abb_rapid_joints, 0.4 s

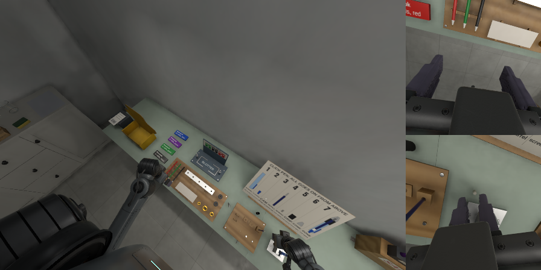R joints -13 22 4 91 -49 -62 25, 344 -357 62, 12 -2 -99, 40 -91 7, 20. L joints -32 -3 10 132 15 -99 -25, 234 314 211, 0 0 -100, 0 -100 0, 94. Torso joints 693. Base. Camera 216 37 970, 42 28 -86, 55 -84 0
T_ROB_R: MoveAbsJ [-13.4,22.1,4.0,91.0,-48.8,-61.8,25.5], vmax, fine, tool0;
T_ROB_R: g_MoveTo 20.1;
T_ROB_L: MoveAbsJ [-32.5,-3.5,10.0,131.6,15.1,-99.3,-25.2], vmax, fine, tool0;
T_ROB_L: g_MoveTo 94.0;
Set_torso [693.0];
Set_base [0.0,0.0,0.0];

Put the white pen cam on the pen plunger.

T_ROB_R: MoveAbsJ [-6.1,14.8,11.8,82.6,-57.2,-71.2,33.8], vmax, fine, tool0;
T_ROB_L: MoveAbsJ [-32.5,-3.6,10.1,131.6,15.1,-99.3,-25.3], vmax, fine, tool0;
Set_base [0.1,0.0,0.0];
